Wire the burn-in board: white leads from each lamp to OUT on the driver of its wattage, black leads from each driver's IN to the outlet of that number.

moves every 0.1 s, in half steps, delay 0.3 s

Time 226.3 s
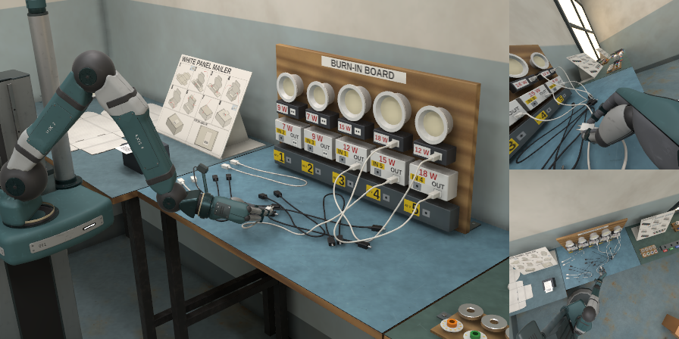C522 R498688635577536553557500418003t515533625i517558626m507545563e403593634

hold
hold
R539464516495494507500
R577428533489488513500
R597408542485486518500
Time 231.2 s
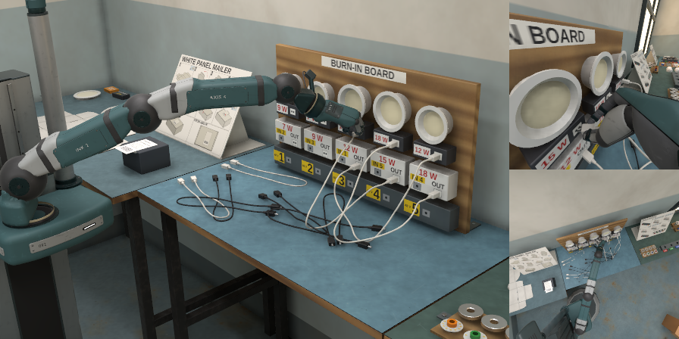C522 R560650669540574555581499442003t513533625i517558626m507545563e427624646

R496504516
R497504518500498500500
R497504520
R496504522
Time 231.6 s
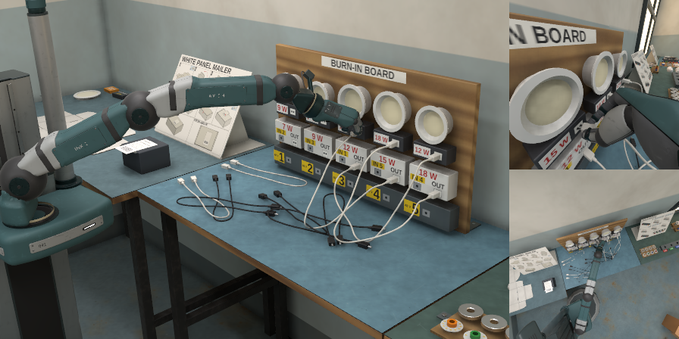C522 R560650670540574555582499442002t515534625i516558626m507545563e426622646

R497504525500498500500
R497504526500496500500
R495502524t503533485
R495502526
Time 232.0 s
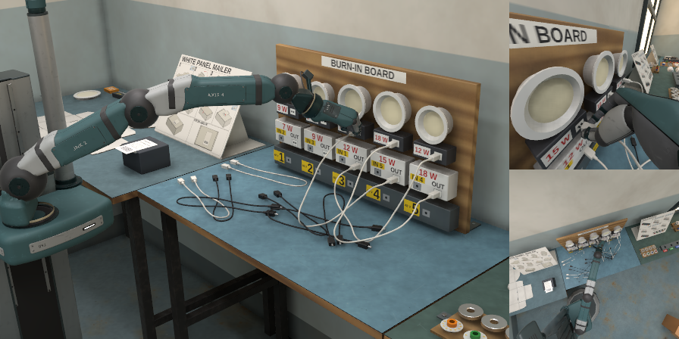C522 R559650670539574555582499442002t517534625i516558626m507545563e425620646

hold
Rt501531486i507464482
R497504525
hold
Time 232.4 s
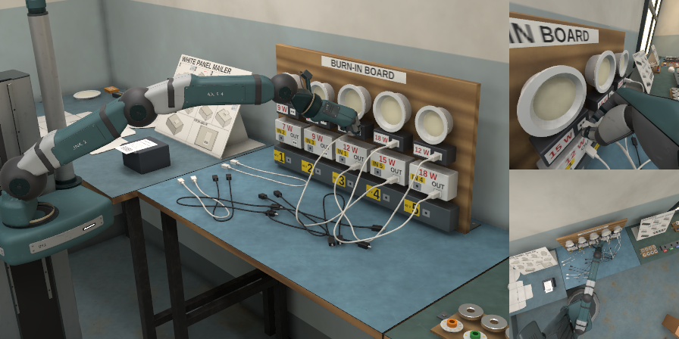C522 R558650672539574555582499443002t518536625i515560627m507545563e425619647

R498504523
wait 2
R499504532t500530486
R499506538499496502500
R501506539t502532485
R502506535500496500500
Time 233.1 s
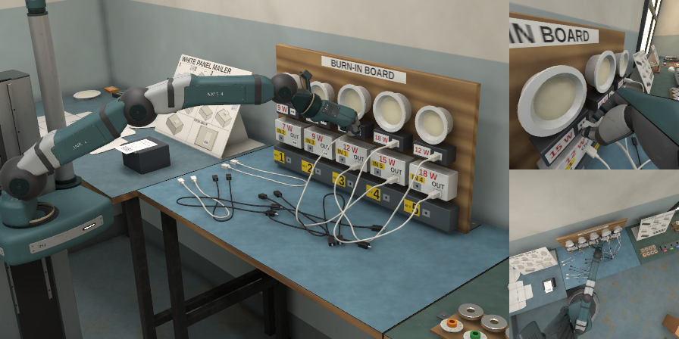C522 R558650672539573555582499443002t517536625i515560627m507545563e425619647

R502506535
R501506537
R504508536
R505508538
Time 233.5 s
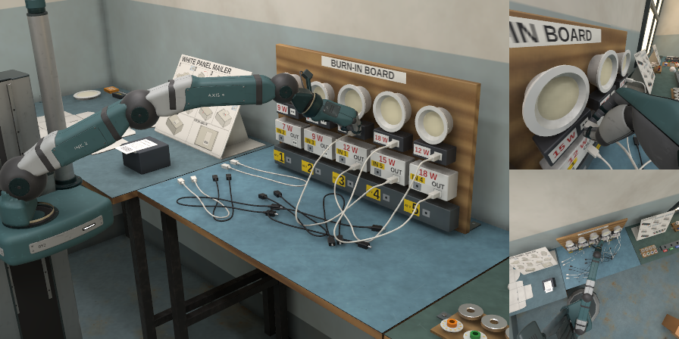C522 R559651673539574556582499443001t515537624i515563627m507545563e426621647

hold
R504508540500496500500
hold
hold
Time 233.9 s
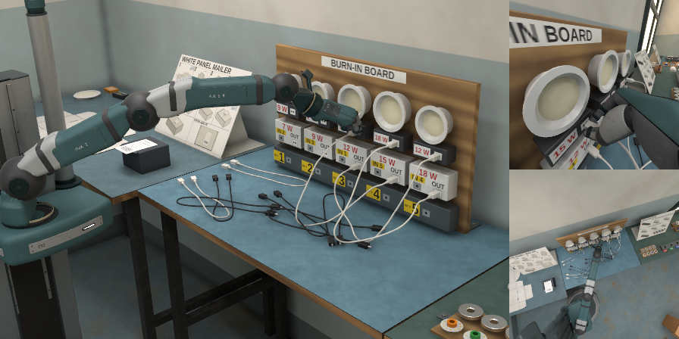C522 R559651673539574556582499443001t514538624i515563627m507545563e426623648

hold
R504510542
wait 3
R501508543
R500508545498494499500
R500508547
R500508547
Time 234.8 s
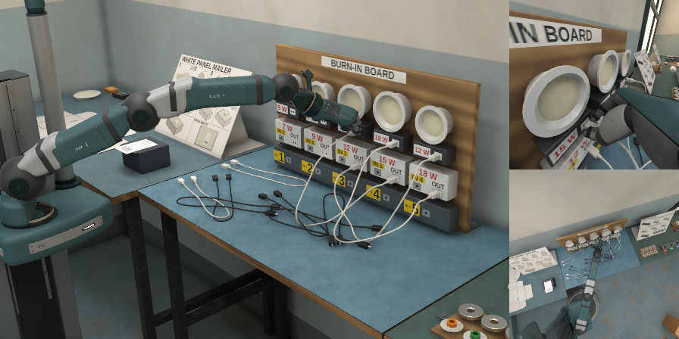C522 R559651673539574556582500443001t514538624i515563627m507545563e426623648

R500510547
R502510546
hold
R505510544
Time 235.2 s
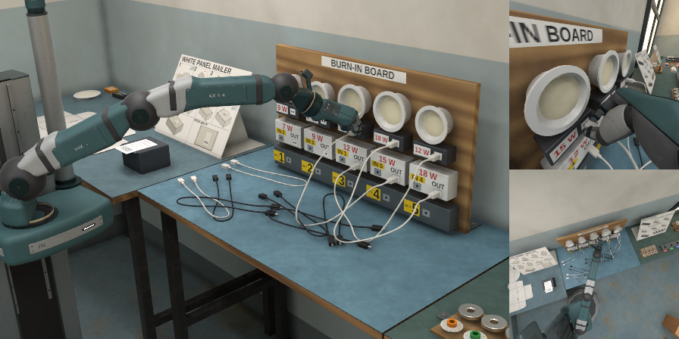C522 R559651673538574555583499444001t514539624i515564627m507545563e426622648

R504508546
R503508548
R501510549
hold
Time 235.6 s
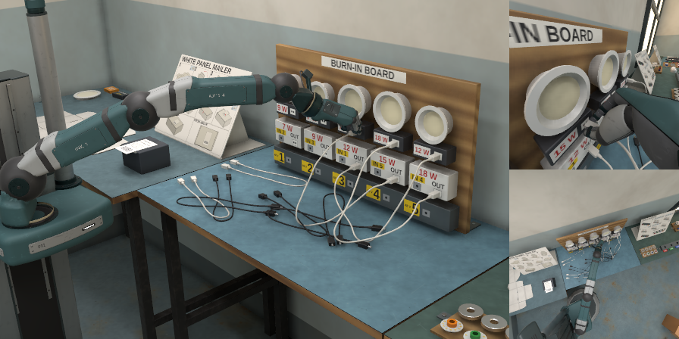C522 R559651673538574555583499444001t514539624i515564627m507545563e426623648

R503510550
hold
R503512550
hold
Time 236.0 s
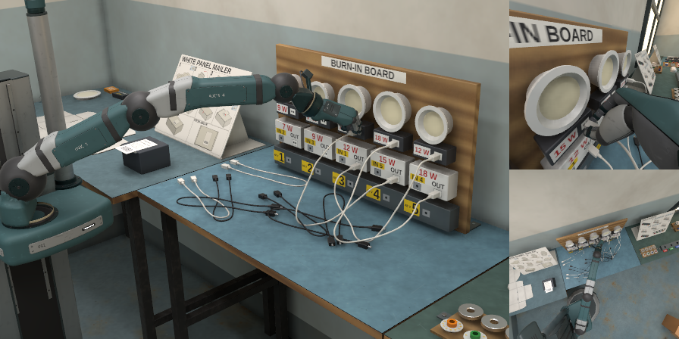C522 R559651673538574555583499444001t514539624i515564627m507545563e426622648

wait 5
R501506526500498500500t502515494i504478493
R499500504502502501500t499500500i500499500
R493500495506506502500t500498500i500502500
R486502493512510502500t500497500i499504500
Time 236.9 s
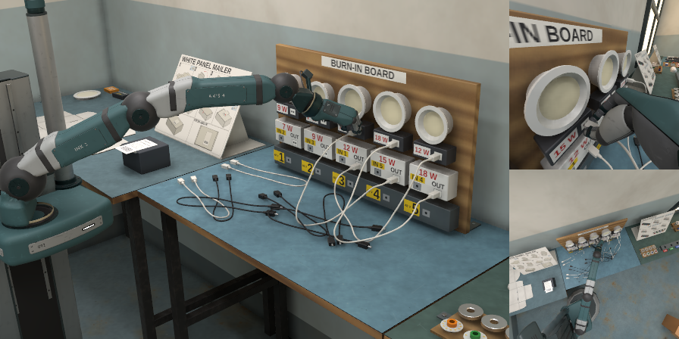C522 R559651673538574556583499444001t514539624i515564627m507545563e426622648

R485504490522518504500t501491500i500506498m500500502
R485504484531524507500i500502497m500497504
R487506482535528509500i501499498m500499507
R488508485535528509500t500498500i500497499m500500506
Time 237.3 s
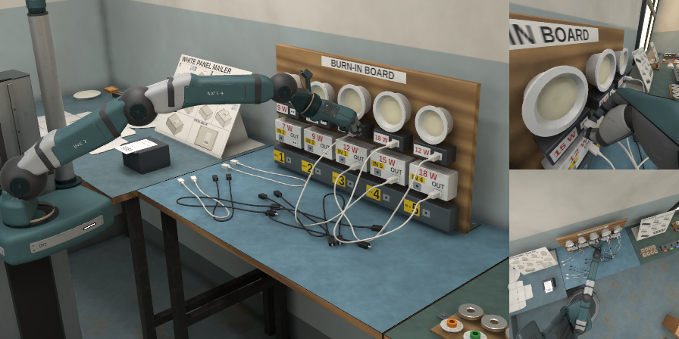C522 R558651673540572557580502441005t514536624i514568628m507545563e424618647

R489508490535528509500i500497500m500501505
R490508492533528508500i500497500m500500505
R493504495521518506500m500500502
R496500500m499500502
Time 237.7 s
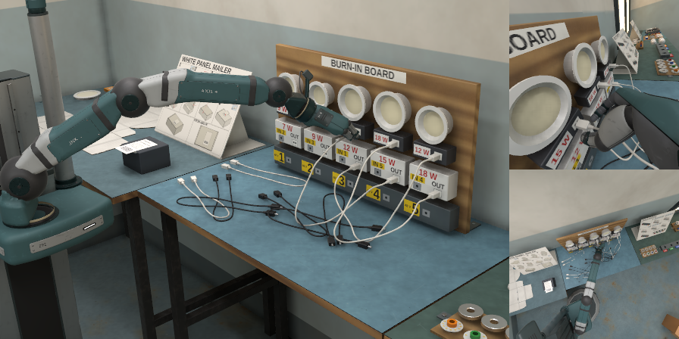C522 R556651669548560564567522429012t515528624i515569625m507543569e421612646

hold
R499500502500500500500
R500500500
hold
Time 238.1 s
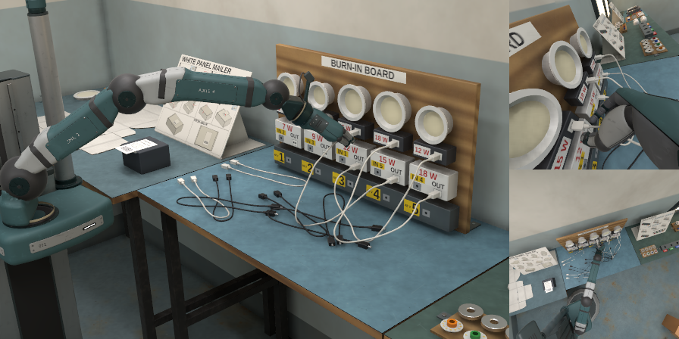C522 R554652668554552566557536426011t515528624i515566625m507543573e420610645

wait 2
Rt500504500i500495500
hold
Rt500504500i500495500
Rt500504500i501495500
Rt500504500
